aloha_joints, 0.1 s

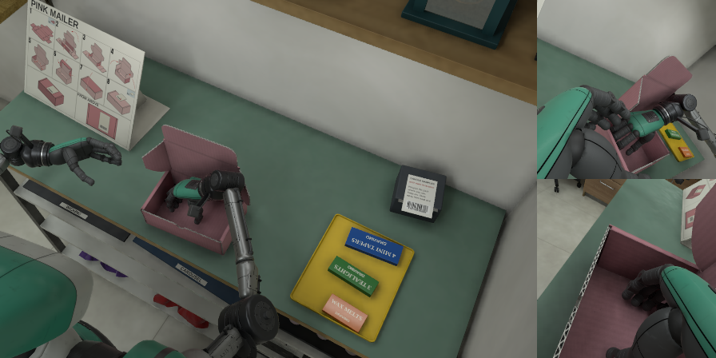R joints 57 14 -50 69 78 -76 -43, 515 28 19, -19 6 -98, 15 99 3, 60, tips 12 11 124, 21 86 125, 4 86 126, -12 87 121, -28 89 109. L joints 16 56 -12 94 138 -58 0, 478 211 171, -25 -96 -16, -97 25 -1, 70, tips 15 -4 125, 21 -89 126, 4 -89 125, -12 -90 121, -27 -92 108. Torso joints 240. Base. Camera 2 -426 1208, 50 21 -84, 40 -91 1
[0.284, 0.981, -0.214, 1.641, 2.404, -1.006, -0.003, 0.73, 0.015, -0.004, 0.125, 0.021, -0.089, 0.126, 0.004, -0.089, 0.125, -0.012, -0.090, 0.121, -0.027, -0.092, 0.108, 0.996, 0.247, -0.869, 1.198, 1.364, -1.319, -0.746, 0.62, 0.012, 0.011, 0.124, 0.021, 0.086, 0.125, 0.004, 0.086, 0.126, -0.012, 0.087, 0.121, -0.028, 0.089, 0.109, 0.240, 0.000, 0.000, 0.000]

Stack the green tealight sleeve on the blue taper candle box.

[0.297, 0.977, -0.222, 1.631, 2.400, -1.010, 0.000, 0.73, 0.015, -0.004, 0.125, 0.021, -0.089, 0.126, 0.004, -0.089, 0.125, -0.012, -0.090, 0.121, -0.027, -0.092, 0.108, 0.919, 0.180, -0.744, 1.162, 1.245, -1.380, -0.790, 0.63, 0.014, 0.012, 0.124, 0.021, 0.085, 0.125, 0.002, 0.089, 0.127, -0.012, 0.087, 0.121, -0.028, 0.089, 0.109, 0.239, 0.000, 0.000, -0.001]
